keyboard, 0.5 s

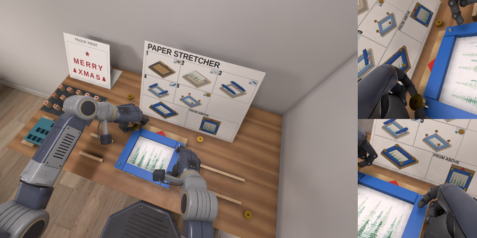R 4 607 150, -39 91 15, 34 0 94, 47, tips 14 4 123, 15 89 124, 6 43 74, -10 40 66, -22 39 59. L -143 615 284, 0 100 0, -90 0 -44, 11, tips 17 -28 106, 18 -64 108, 6 -45 63, -10 -43 56, -22 -42 51. Base. Camera 1470, 3 88 47, 100 -4 0

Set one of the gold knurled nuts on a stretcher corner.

R> f18 k1 j1 L> f16 x11
